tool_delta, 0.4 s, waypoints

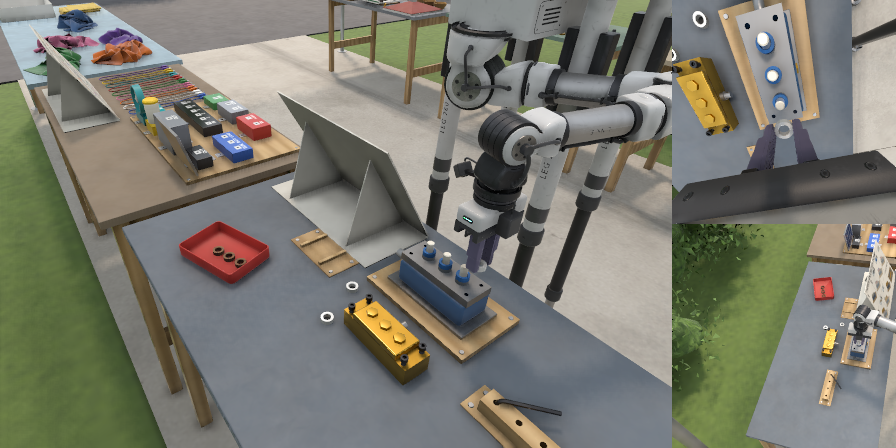R 245 487 580, 1 100 0, 82 0 58, 24. Base. Camera 639, 0 58 82, 100 0 0

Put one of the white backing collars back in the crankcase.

R526500502500501500493 B500500500
